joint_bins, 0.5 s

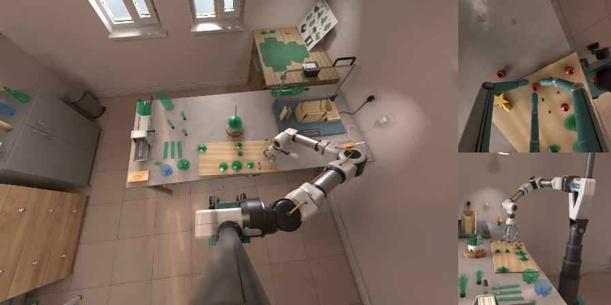R joints 89 65 -123 98 -96 56 93, 432 -350 23, 0 0 -100, -53 85 0, 30, tips 0 -22 199, 19 10 199, -19 11 200. Torso joints 414. Base. Camera 42 -14 1154, 37 -2 -93, -7 -100 -1

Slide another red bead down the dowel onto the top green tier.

128 128 128 128 128 128 128 19 128 134 128 123 125 128 133 125 128 128 128 128 128
